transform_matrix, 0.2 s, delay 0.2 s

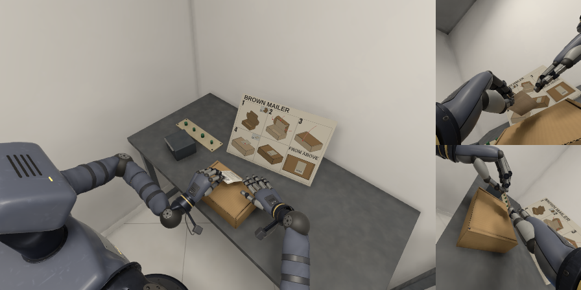R 540 -239 91, 20 28 -94, 45 82 35, 28, tips 56 104 74, 26 143 97, 4 150 106, -18 145 97, -40 123 85. L 521 -89 161, 90 -17 -40, -40 6 -92, 0, tips 15 -41 124, 21 -52 125, 4 -52 125, -12 -50 121, -28 -50 110. Base. Camera 98 -386 865, 57 41 -71, 58 -82 -1
right matrix: -0.868 0.455 0.200 0.540 0.496 0.821 0.283 -0.239 -0.036 0.345 -0.938 0.091; gripper: 0.028; thumb: 0.056 0.104 0.074; index: 0.026 0.143 0.097; middle: 0.004 0.150 0.106; ring: -0.018 0.145 0.097; little: -0.040 0.123 0.085
left matrix: -0.176 -0.399 0.900 0.521 -0.984 0.057 -0.167 -0.089 0.015 -0.915 -0.403 0.161; gripper: 0.000; thumb: 0.015 -0.041 0.124; index: 0.021 -0.052 0.125; middle: 0.004 -0.052 0.125; ring: -0.012 -0.050 0.121; little: -0.028 -0.050 0.110
base: 0.000 0.000 0.000

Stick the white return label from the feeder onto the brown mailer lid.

right matrix: -0.868 0.455 0.201 0.540 0.496 0.821 0.283 -0.239 -0.036 0.345 -0.938 0.091; middle: 0.004 0.153 0.102; ring: -0.018 0.144 0.098; little: -0.040 0.122 0.086
left matrix: -0.179 -0.379 0.908 0.508 -0.984 0.056 -0.170 -0.088 0.013 -0.924 -0.383 0.122; thumb: 0.016 -0.049 0.120; index: 0.021 -0.048 0.123; middle: 0.004 -0.050 0.124; ring: -0.012 -0.051 0.121; little: -0.027 -0.050 0.110
